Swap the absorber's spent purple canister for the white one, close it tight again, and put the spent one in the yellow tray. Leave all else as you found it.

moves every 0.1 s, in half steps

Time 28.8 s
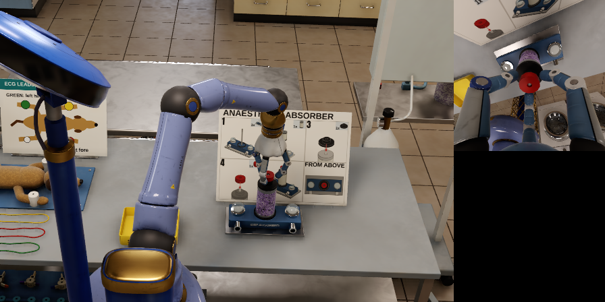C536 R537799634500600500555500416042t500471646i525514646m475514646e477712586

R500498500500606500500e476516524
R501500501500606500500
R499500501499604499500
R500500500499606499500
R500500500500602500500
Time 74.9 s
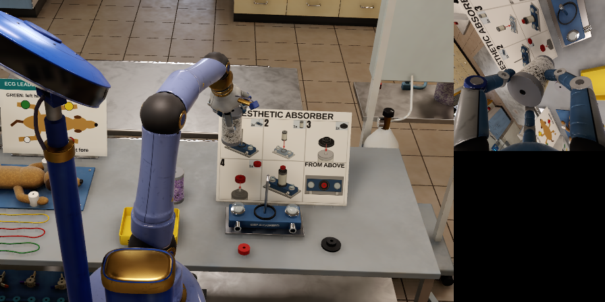C536 R512760647521588543418540458053t500465646i530519646m472517645e470693545

R588520441499514501500
R589528451497514500500
R584544462497512500500
R572554474499512499500
R545552486499512499500
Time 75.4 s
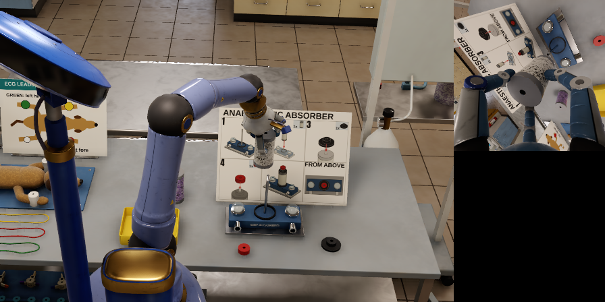C536 R535770634525589539413538468053t500465646i530519646m472517645e475694545

R517542494499508499500i474487489m525485488
R501524499
R499506499
hold
hold
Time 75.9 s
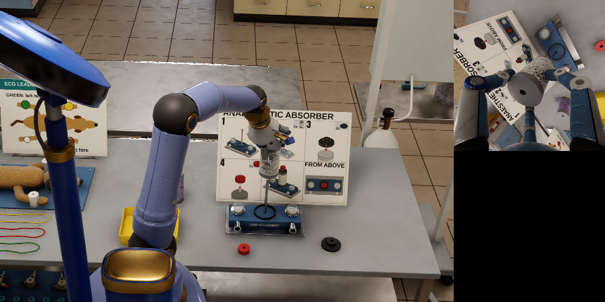C536 R537776634527589538413539471053t500465646i530520646m472517645e477694547

R499500501
R499504501493500501500
R500506500489500503500
R503508500493500501500
R500510500
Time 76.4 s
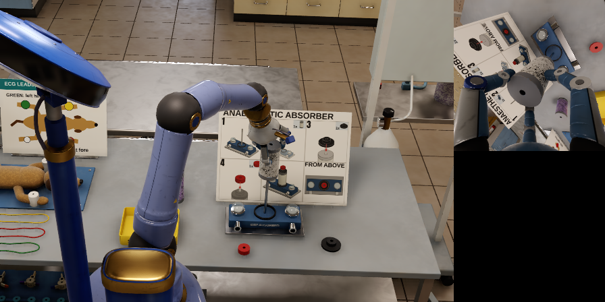C536 R537778634526591533412536469053t500465646i530519646m472517645e478695549

R499512499t499518494i475487490m525487489
R500498500
hold
Rt499518494m526486488
hold
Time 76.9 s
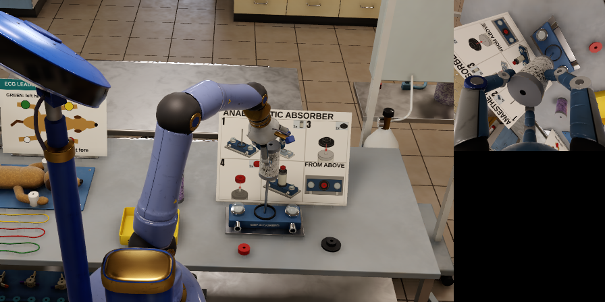C536 R537778634526591533412536469053t500465645i530519646m472517645e478695549

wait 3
R500502500
hold
R500504500
hold
hold
R500500500
hold
R500500503t499517494i475489490m526486488
R501498501
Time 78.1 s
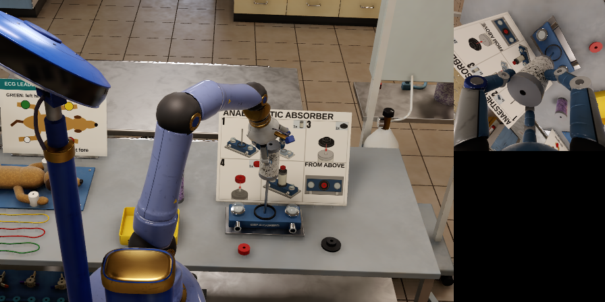C536 R537778634526591533412536469053t500466645i530519646m472518645e478695549

R503498500
R503502500
Rt499517494m525487488
R500504500
R499504499
R500502497
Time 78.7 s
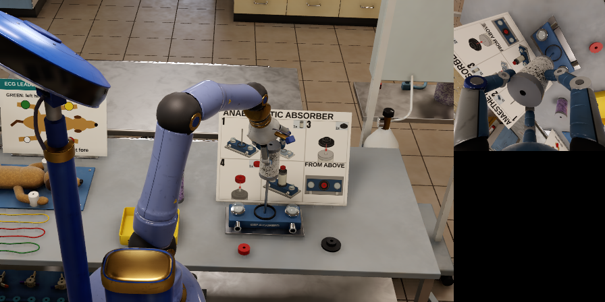C536 R537778634526591533412536469053t500466645i530520646m472518645e478695549

R501500499
Rt499516495m525487489
R497498497
R496498499
Rt499516495m526486488
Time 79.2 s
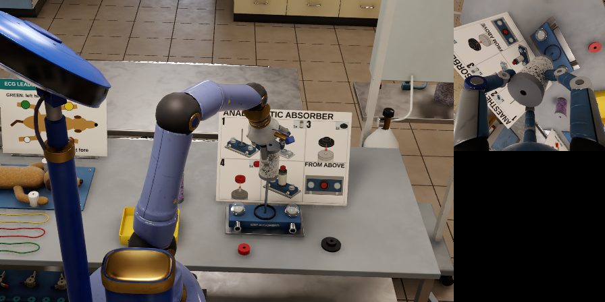C536 R537778633526591533412536469053t500466645i530520646m472518645e478695549

R500500500
R500504500
R500504500
R500504500
R500506500
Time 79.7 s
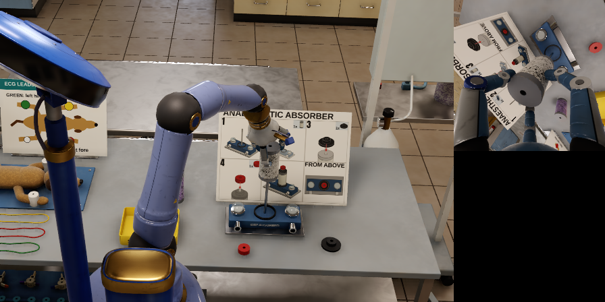C536 R537779633526591533412536469053t500466645i530520646m472518645e478695549

R500506500
R500504500
R499504499
R499504499499500501500
R500504500
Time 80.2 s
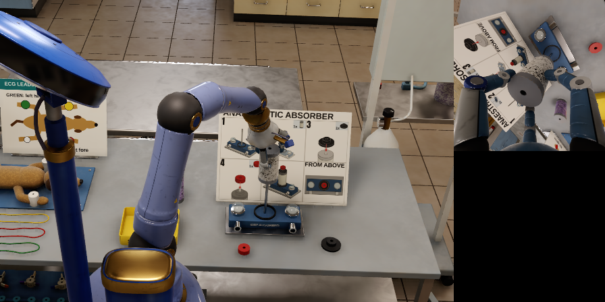C536 R537781633525591532412535469053t500466645i530520646m472518645e479695550

R500504500
R500504500
R500504500500500497500
R500504500t499516495i475490490m526487488
R499504499
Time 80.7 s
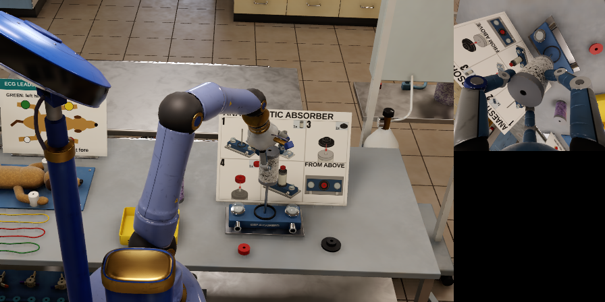C536 R537783634526591532412536468053t500466645i530520646m472518645e479695551

R499504499
R500506500
R500508500
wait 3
R500506500
R500504500
R500498500
